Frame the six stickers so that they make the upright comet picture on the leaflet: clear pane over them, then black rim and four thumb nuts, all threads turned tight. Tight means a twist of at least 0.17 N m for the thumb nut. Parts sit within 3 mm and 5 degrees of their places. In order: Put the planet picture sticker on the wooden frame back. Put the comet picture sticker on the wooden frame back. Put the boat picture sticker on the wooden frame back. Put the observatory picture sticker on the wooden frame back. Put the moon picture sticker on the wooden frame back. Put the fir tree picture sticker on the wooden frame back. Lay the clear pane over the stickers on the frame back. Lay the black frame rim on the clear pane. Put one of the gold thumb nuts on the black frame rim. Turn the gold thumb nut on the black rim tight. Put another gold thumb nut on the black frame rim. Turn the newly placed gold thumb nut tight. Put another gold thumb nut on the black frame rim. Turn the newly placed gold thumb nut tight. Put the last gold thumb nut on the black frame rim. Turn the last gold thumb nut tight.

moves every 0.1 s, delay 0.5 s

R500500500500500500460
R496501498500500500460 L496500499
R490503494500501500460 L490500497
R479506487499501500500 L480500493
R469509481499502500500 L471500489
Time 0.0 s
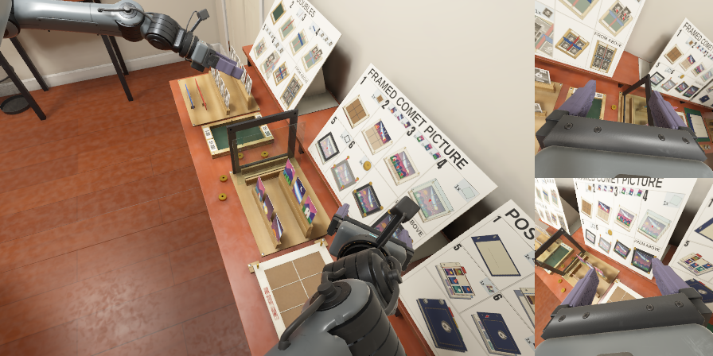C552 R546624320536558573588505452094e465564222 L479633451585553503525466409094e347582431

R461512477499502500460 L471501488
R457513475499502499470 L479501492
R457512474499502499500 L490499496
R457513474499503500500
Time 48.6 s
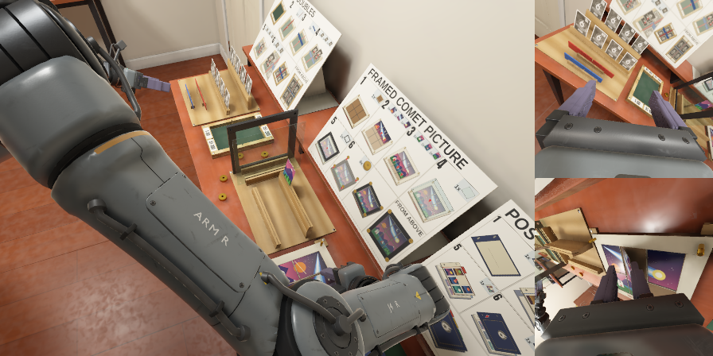C552 R535692322466579551528560425026e508586265 L413661473576553537560466427094e303603403

R501505499
R501505499
R501503497
R501501495
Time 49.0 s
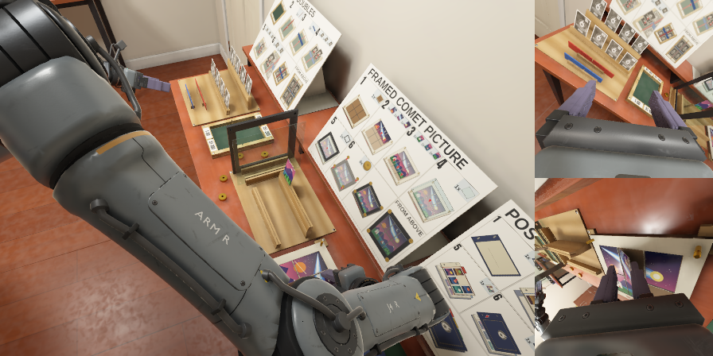C552 R536693321466579551528560425026e508587266 L413661473576553537560466427094e303603403

R502499493
R503498493
R502495496502499499500
R501491500504498497500
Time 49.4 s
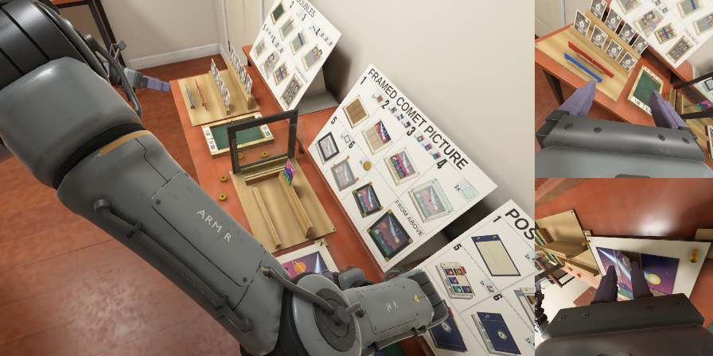C552 R536695320466579551528560425026e508588267 L413661473576553537560466427094e303603403

R499486508507495494500
R496482519511492491500
R494482531514490488500
R492484539516488486500
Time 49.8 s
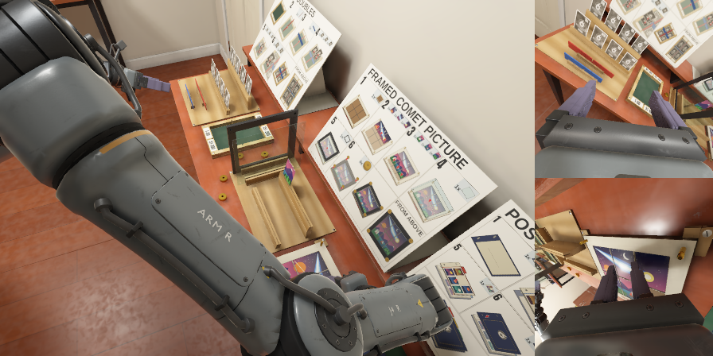C552 R537694318466579551528561426026e508587267 L413661473576553537560466427094e303603403

R490485544518488485500e492506495
R489485546518488485500
R489486546518487485500
R490487546519487485500
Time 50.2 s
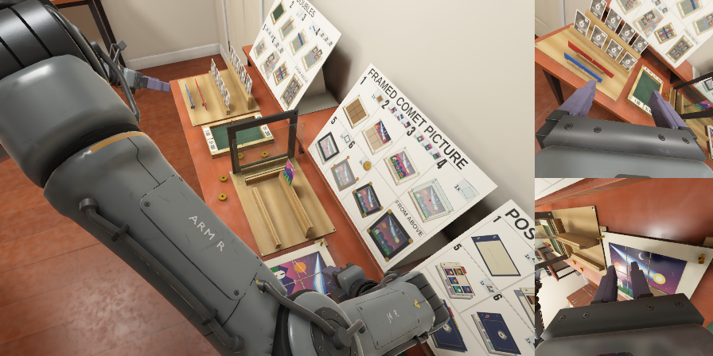C552 R535687326470575560545566440026e506583260 L413661473576553537560466427094e303603403

R490490545519487485500
R489494543518488485500
R489496543518488485500
R488497543518487485500
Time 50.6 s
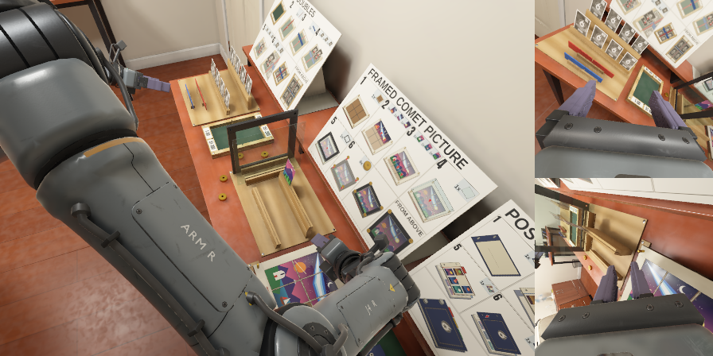C552 R531681346473563573569565469026e503586260 L413661473576553537560466428094e303603403

R489497542518487485500
R489498539517488486500
R489502534513491489500
R490506528509494492500
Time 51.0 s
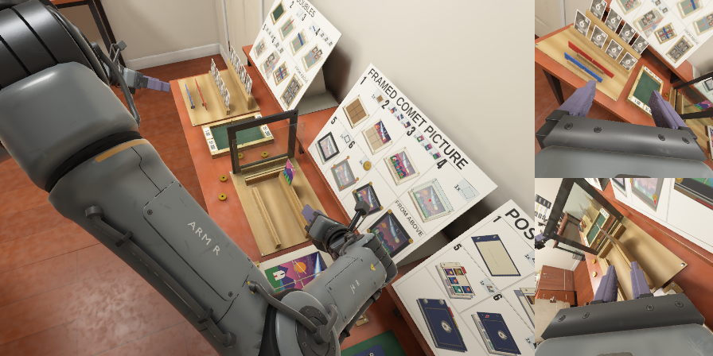C552 R526677365470547583586551502026e503593267 L413661473576553538560466428094e303603402

R490509521506496496500
R491511516503498498500
R493509511501499499500
R496506507
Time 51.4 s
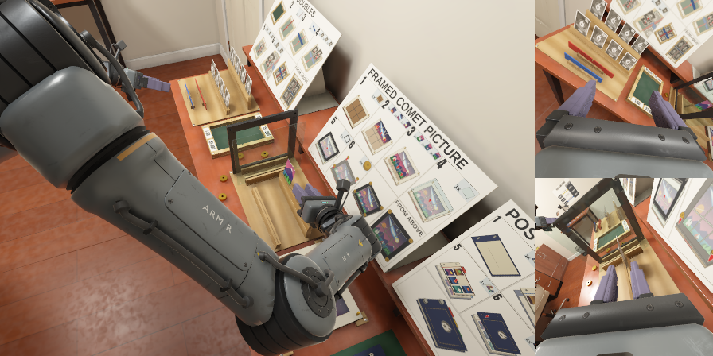C552 R521677383463532587592529528026e505599281 L413661473576553538560466428094e303603402

R498503503500500499500
hold
hold
hold
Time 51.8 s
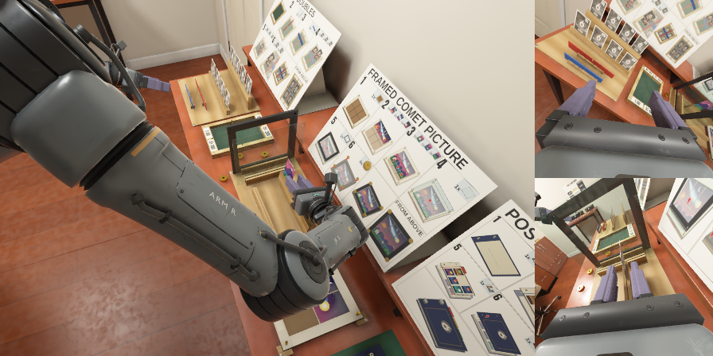C552 R517681390461528588591523534026e505603289 L413661473576553538560466428094e303603402

hold
R501500500500500501474
hold
R500500500
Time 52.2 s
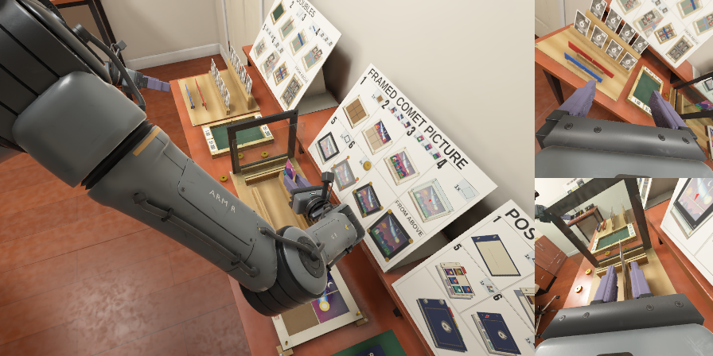C552 R516682391461529588592522534026e505604290 L413661473576553537560466427094e303603403

hold
hold
hold
hold
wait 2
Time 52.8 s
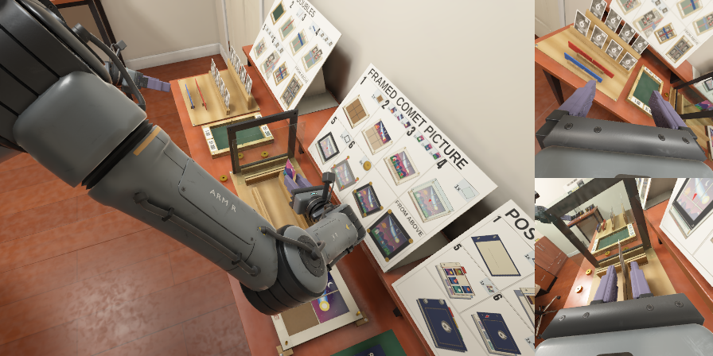C552 R516682391461528588591523534026e505604290 L413661473576553537560466427094e303603403

hold
hold
R501497501
R502492500
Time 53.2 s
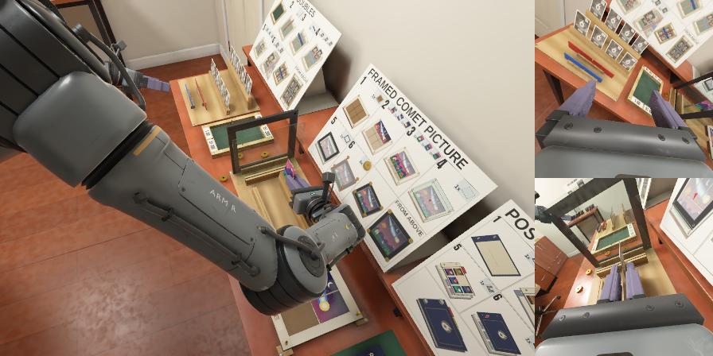C552 R516682391461528588591523534000e505604290 L413661473576553537560466427094e303603403

R503487498499500500500
R504486493497502502500
R503489481493505507500
R502494468489508511500e491492465
R502499456486510514500
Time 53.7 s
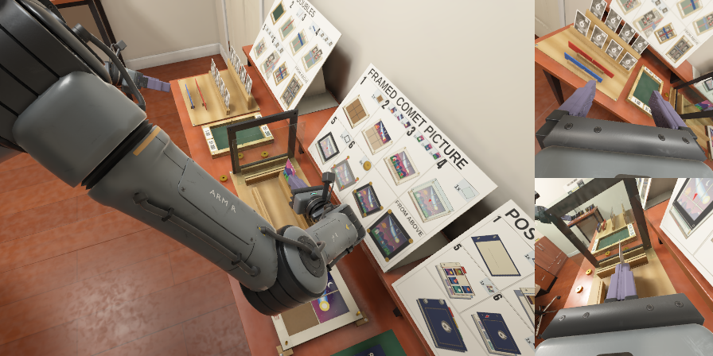C552 R516681391461528588591523534000e505603289 L413661473576553537560466427094e303603403

R501502450484512516500
R501503448483513517500
R501503447483513517500
R501503448483513517500
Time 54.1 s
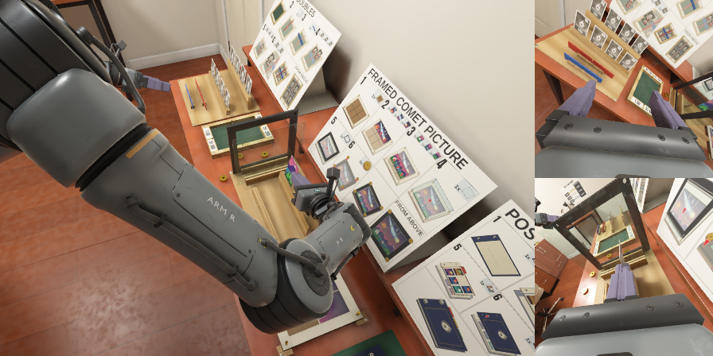C552 R518676387463531587591529529000e505600282 L413661473576553537560466427094e303603403

R500504449483512516500
R500506449484512516500
R500508449484512516500
R499510448483512517500
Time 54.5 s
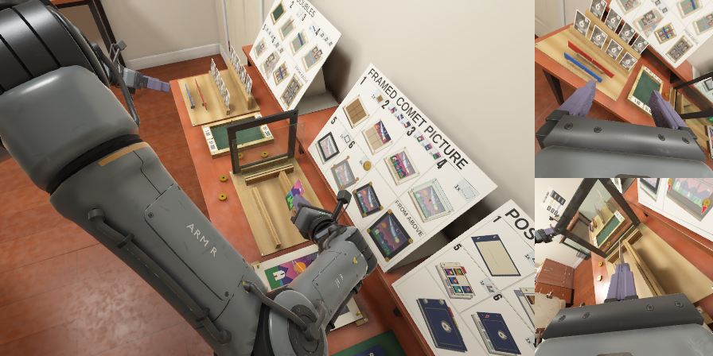C552 R519676363470546583583556499000e500591260 L413661473576553537560466427094e303603403

R500511447483513517500
R500512446483513516500e500487492
R499512446483512517500e499489495
R499511451484511516500e502494499
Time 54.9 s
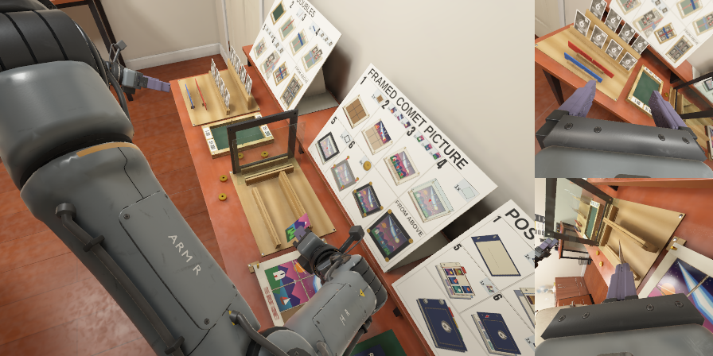C552 R519679340472560575563570468000e499579250 L413661473576553537560466427094e303603403

R499511457485510514500
R499511469489507510500
R499511482493504506500
R499510492497502503500
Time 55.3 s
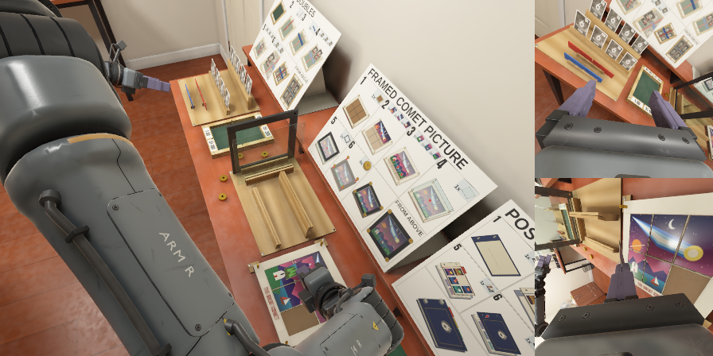C552 R519684316469571563535571439000e499573247 L413662473576553537560466427094e303603403

R500507498499501501500
R500503500499500500500
hold
hold
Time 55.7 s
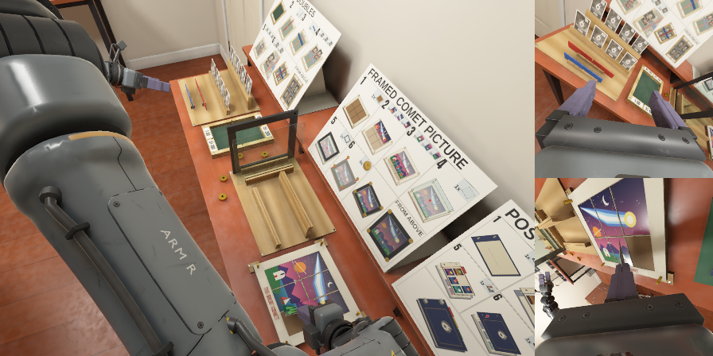C552 R519688299463576554514562422000e500574248 L413661473576553537560466428094e303603403

hold
R500502500
R500503501
R500503501
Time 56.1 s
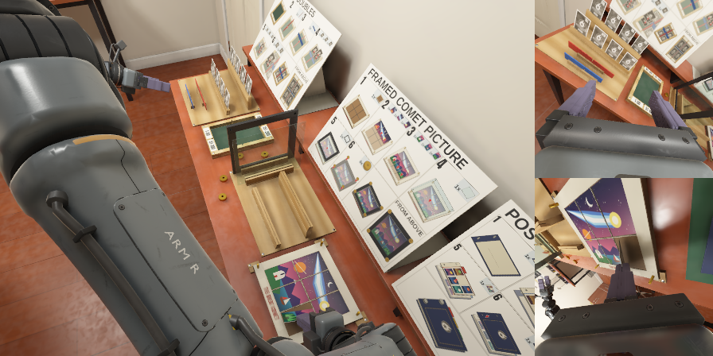C552 R519691298463576553511560421000e500576249 L413661473576553537560466427094e303603403

R500502500500499500500
R501501501500495500500
R501500503500491500500
R502499505500489500500
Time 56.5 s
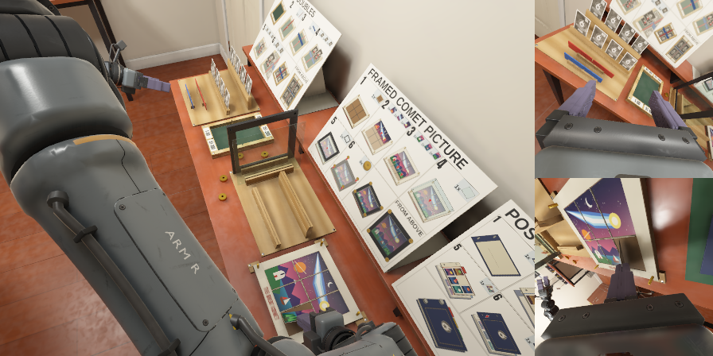C552 R519691299463576553512560421000e500576249 L413661473576553537560466427094e303603403

R501500505500490500500
R501500503500492500500
R501500503500494500526
R500500501500496500500
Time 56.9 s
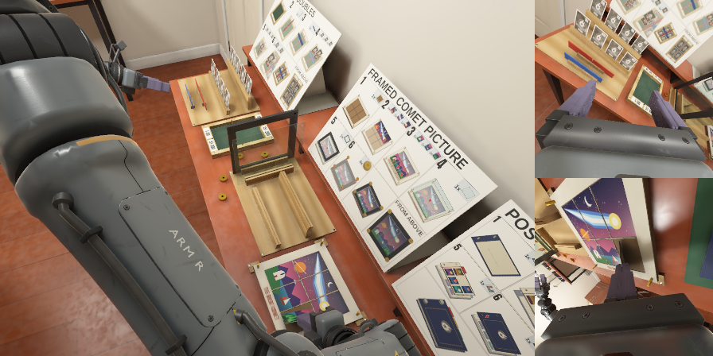C552 R519692299459576550517560422000e502578252 L413661473576553538560466428094e303603403

R500500500
hold
hold
hold
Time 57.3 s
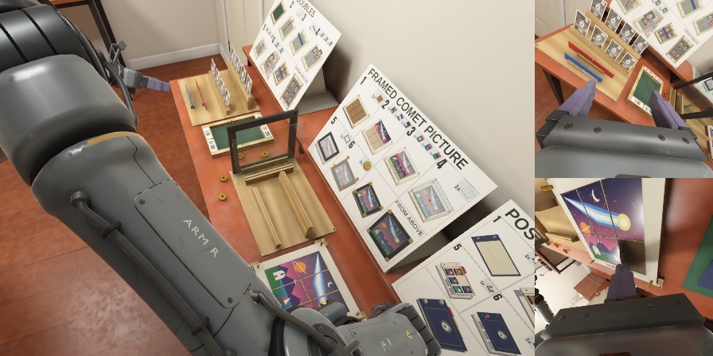C552 R519692301453576544527560425000e505580257 L413661473576553538560466428094e303603403

hold
hold
hold
R500503499
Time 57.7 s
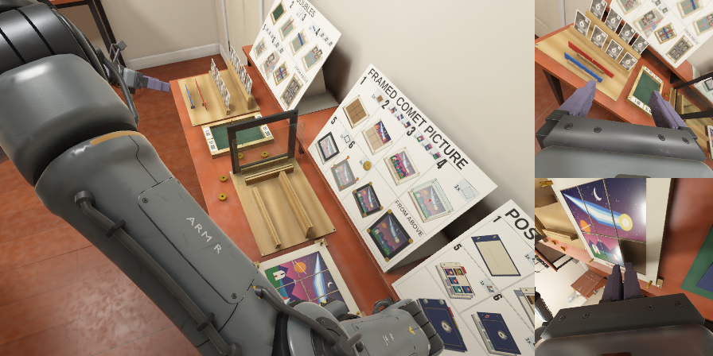C552 R519692301452576544528560425023e506580258 L413661473576553537560466428094e303603403

R501505498
R501506498
R500506498
R500505499
R501504499
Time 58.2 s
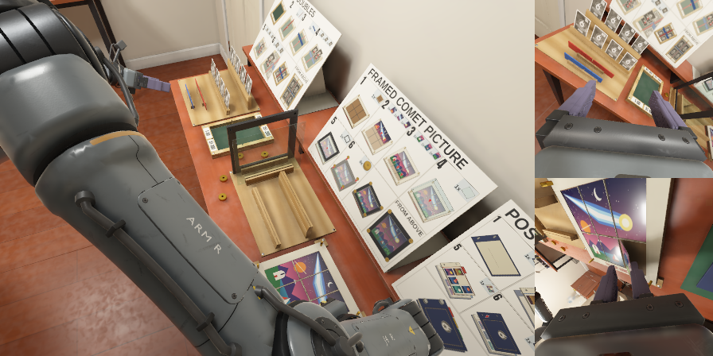C552 R520692301452576544528560425026e506580258 L413661473576553537560466427094e303603403

R501503497
R501501495
R502499493
R503498493500501500500
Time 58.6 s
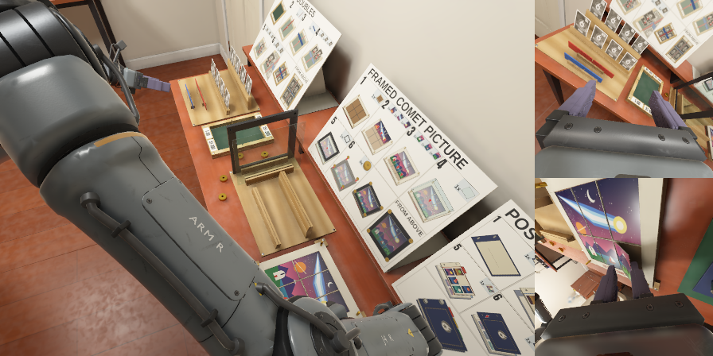C552 R520695300452576544528560425026e506583260 L413661473576553537560466427094e303603403

R502495495499502501500
R501492498496505502540
R500488502492512503540
R499484504488519505540
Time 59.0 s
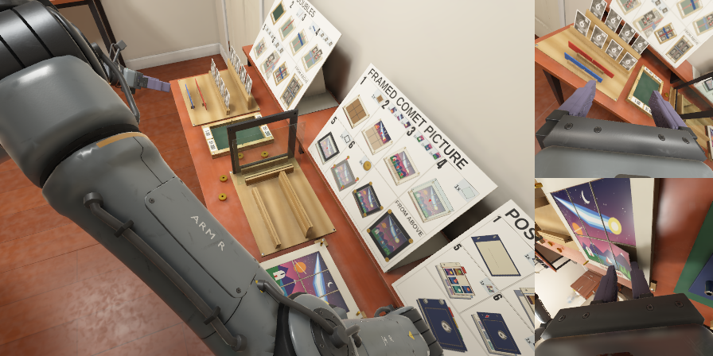C552 R520695298452576544528560425026e506583260 L413661473576553537560466427094e303603403

R498485507484527507540
R497489510481533508540
R496491511480536509540e490487484
R496491510480536509527
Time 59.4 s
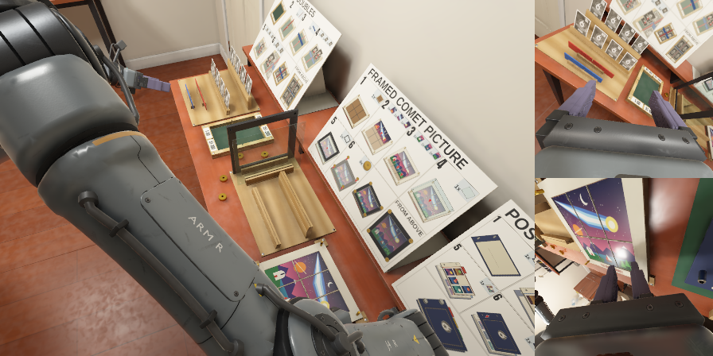C552 R521692297455578543519556419026e505579256 L413661473576553537560466427094e303603403

R496491510479536509500
R497491510479537509500
R498492510481538509500
R499493510483538508500
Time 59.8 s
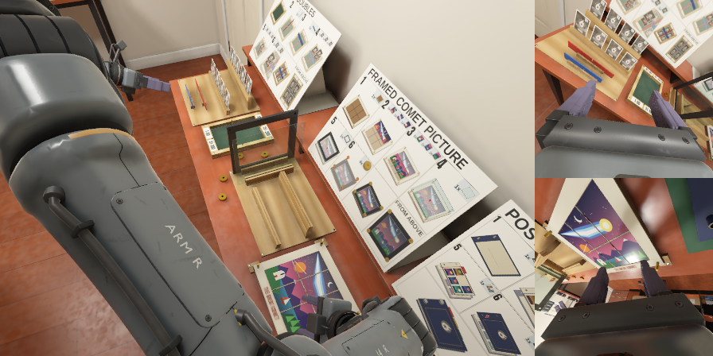C552 R520686301465585540472531409071e501571247 L413661473576553537560466427094e303603403

R503494511486539505500
R507495512488540503500
R508496512489541502500
R510497512490542501500
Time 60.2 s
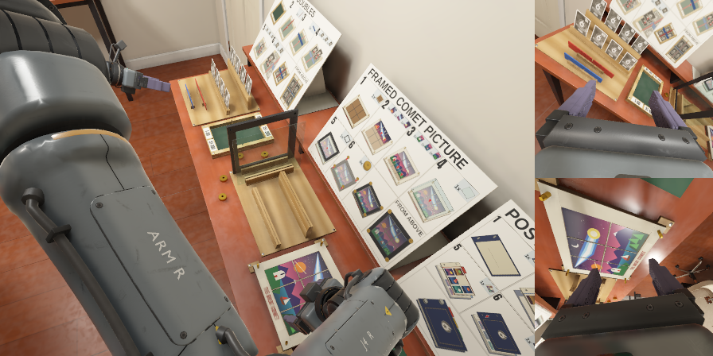C552 R518682305473592529424498435084e498569245 L413661473576553537560466427094e303603403

R510497512490542501500
R509496511490541501500
R509496511489541501500
R509497511489541501500
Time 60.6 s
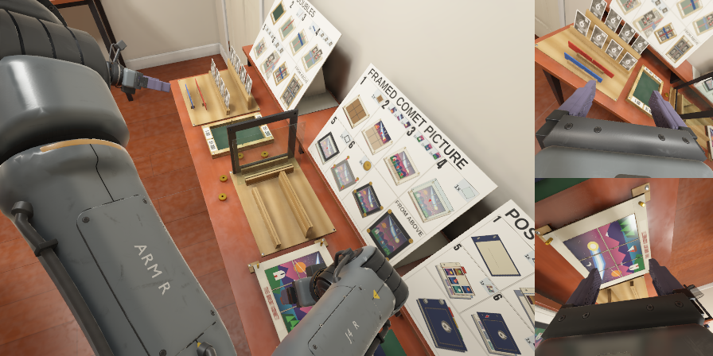C552 R521680310484596524401486493084e494574243 L413661473576553537560466428094e303603403

R508497511490540500500e511515519
R507496510491537500500e521502519
R506497506493528501500e522496516
R504498503495518501500e515496511
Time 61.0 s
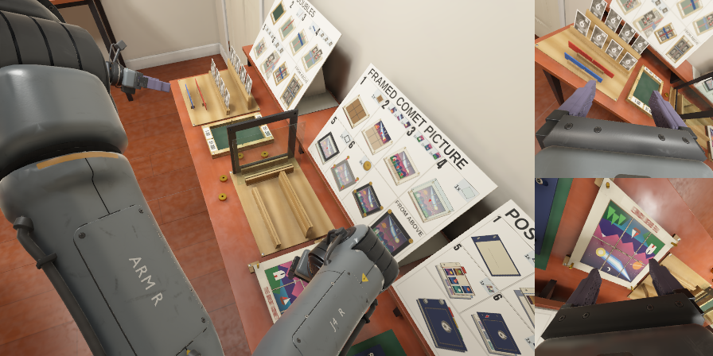C552 R525678315496599515417489555084e492582247 L413661473576553538560466428094e303603403

R500499502498509500500e507498506
hold
hold
hold
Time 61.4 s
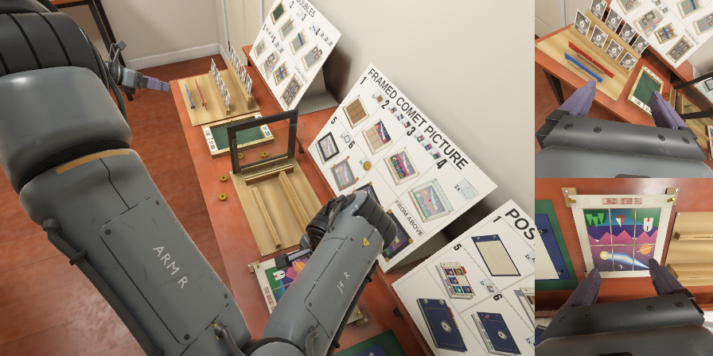C552 R528677319500600502458498591084e499585254 L414661473576553538560466428094e303603402

B499500500
B493504500
R500500499 B482510500
B469516500
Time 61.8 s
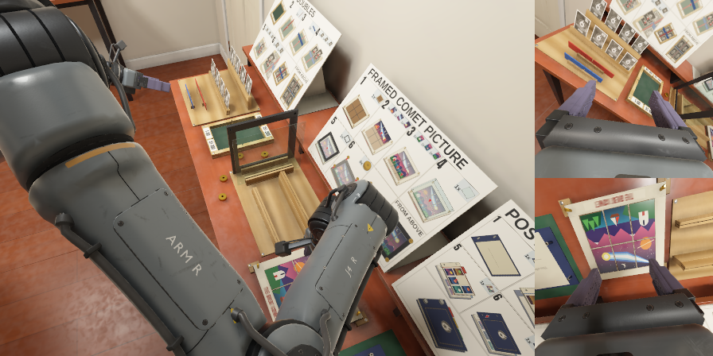C552 R528677320500600500465500594084e501584256 L413661473576553537560466428094e303603403

B459522501
B452525501
B449527501
B450527501
B455524501
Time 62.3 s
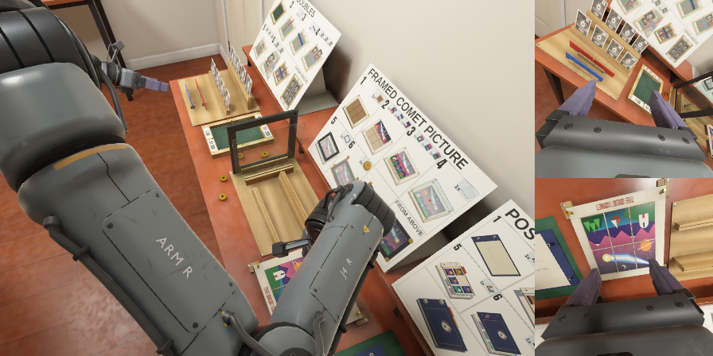C552 R523676318501600500465500594084e493584253 L408661472576553538560466427094e295603400

B463519501
B474514500
B486508500
hold
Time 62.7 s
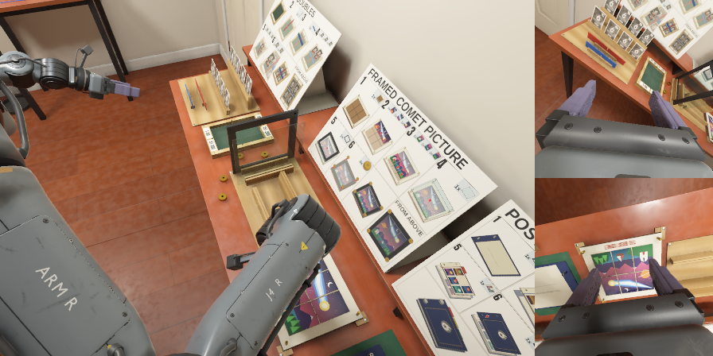C552 R503677312500600500465500594084e475584248 L387661466576553538560466428094e277603395

hold
hold
hold
hold
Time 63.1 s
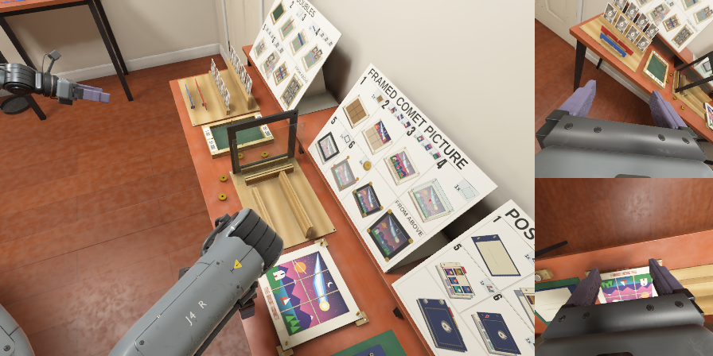C552 R483677307500600500465500593084e456584243 L367662460576553538560466428094e257603389

hold
hold
R501496507501500499460e505496502
R502492515501500497460e509495505
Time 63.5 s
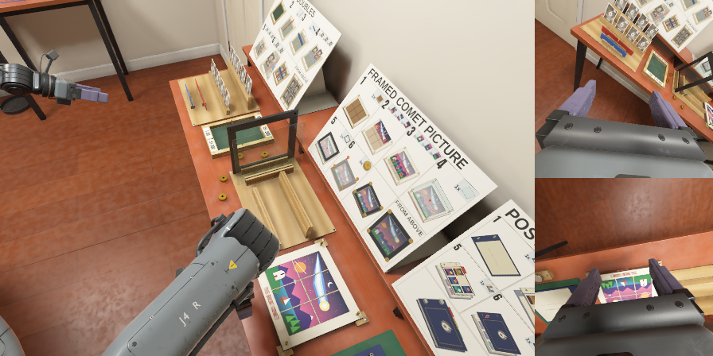C552 R484676307501600500464500593084e456584243 L368661460576553538560466428094e258603389

R505486526502500494460e512496510
R505481536503500492500e513499515
R506477542503500490500e516500520
R507476545504500490460e518500524
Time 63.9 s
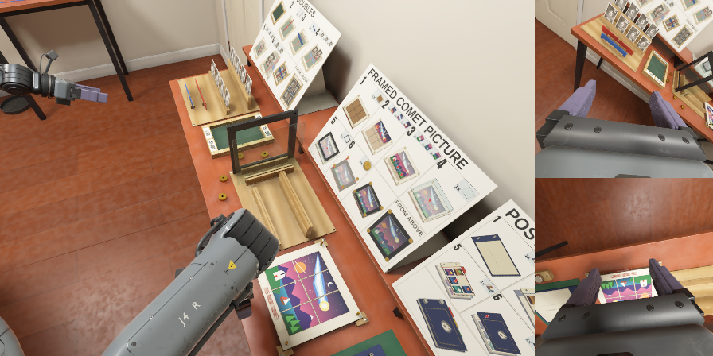C552 R483677307500600500464500593084e456584243 L368661460576553538560466428094e258603389

R507475546504500490471e520499527
R507475546504500490500e520499531
R507476546504500490500e519499535
R507478546504500490500e518498538
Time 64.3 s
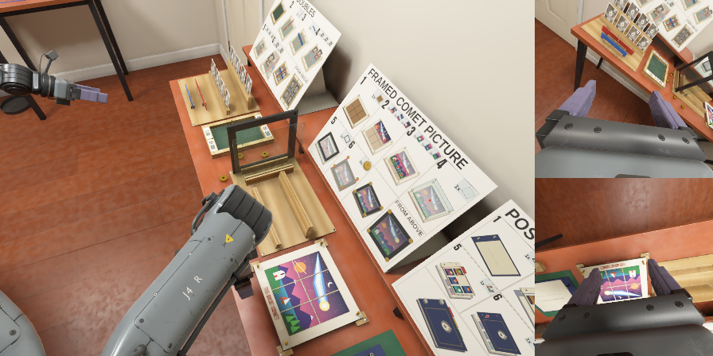C552 R485669320511599504464500593066e463583249 L368661460576553538560466428094e258603389

R507481548504500490500e518496542
R507484549503500490500e514500545
R507486549504500490500e506506545
R506487550504500490500e502509544
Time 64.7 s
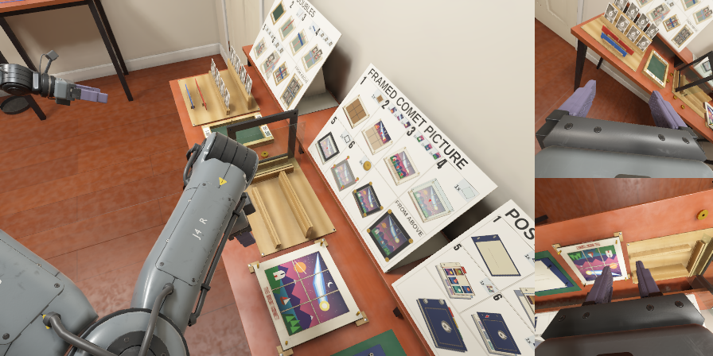C552 R488658341526596510465500594030e472582263 L368661460576553538560466428094e257603389

R506487549504500490500
R507487550504500490500
R506491550503500491500
R505495549503500492500
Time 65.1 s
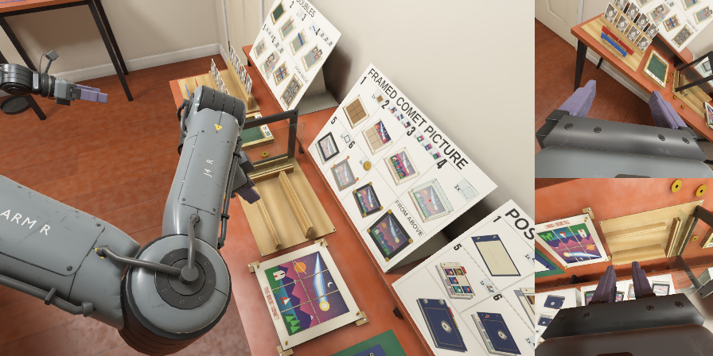C552 R491650362541590515465500594030e477583282 L368661460576553538560466428094e257603389

R504502546502500494500
R503509542501500497500e497496531
R506513531501500498500e499493522
R510515520
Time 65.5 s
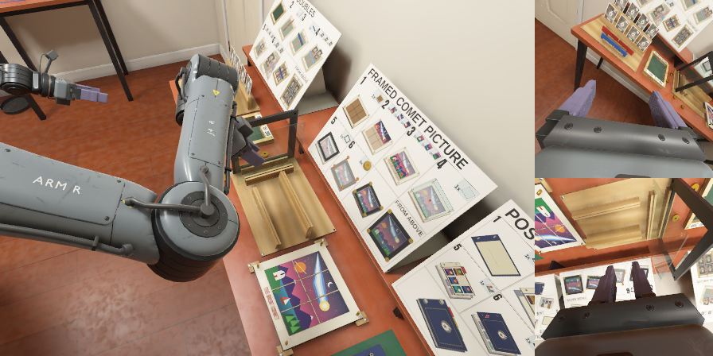C552 R494645382552583520465500594030e477585297 L368661460576553538560466428094e257603389

R510515510
R508512505
R506508501
R503504500
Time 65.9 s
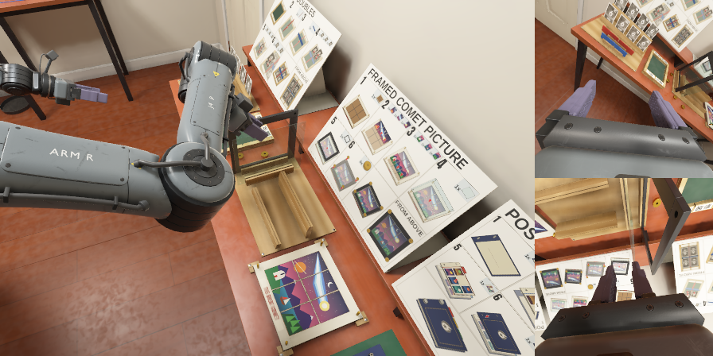C552 R496647404560577522465500594030e474585316 L368661460576553538560466428094e257603389

R501502500501500500500
R500501500
hold
hold
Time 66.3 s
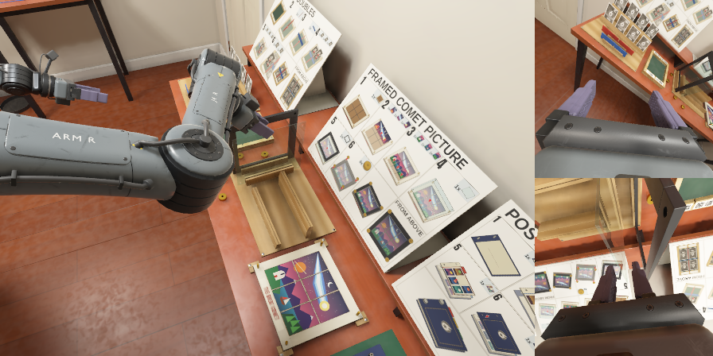C552 R500652409560577522465501594030e474584317 L368661460576553538560466428094e257603389

R500500500500500500470
hold
hold
hold
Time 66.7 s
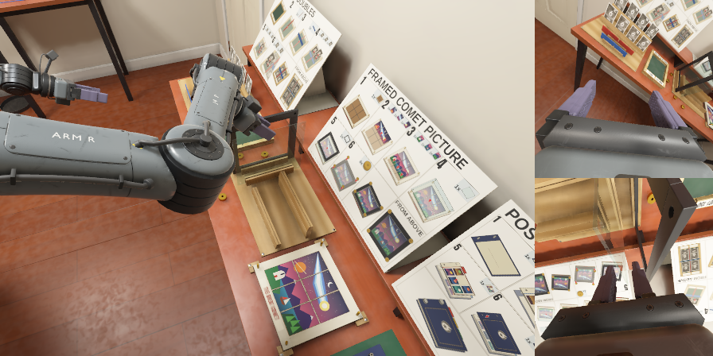C552 R501653409560577523465500594030e474584317 L368661460576553538560466428094e257603389

hold
hold
R500498500
R500495500
R500489500
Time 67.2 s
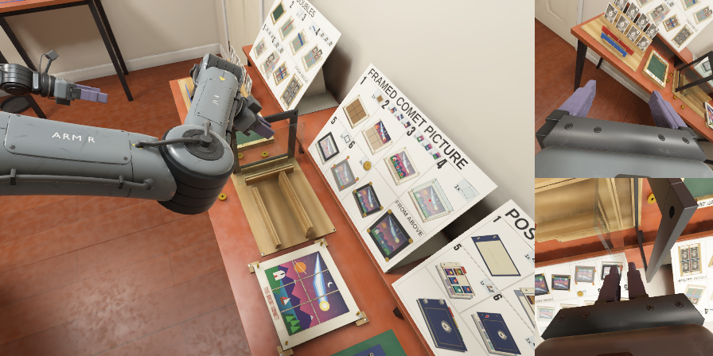C552 R501653409560577523465500594003e474584317 L368661460576553538560466428094e257603389

R500482499
R499474495499498499500e503496497
R498468490498496499500e505494494
R499469482498494498500
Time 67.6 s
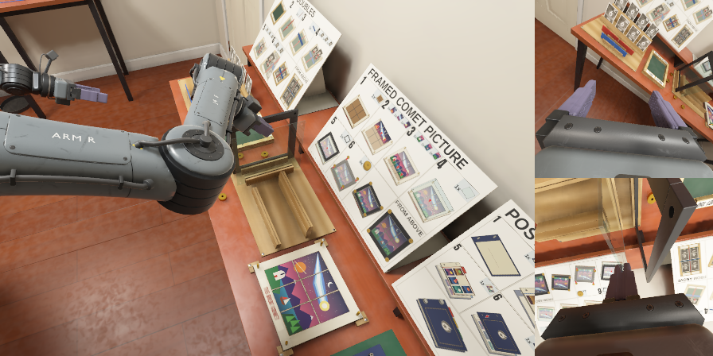C552 R500652409560577523465500594002e474584317 L367661460576553538560466428094e257603389

R500477474497490497500
R503487467495487496500
R506495463494485495500
R507501461494483495500
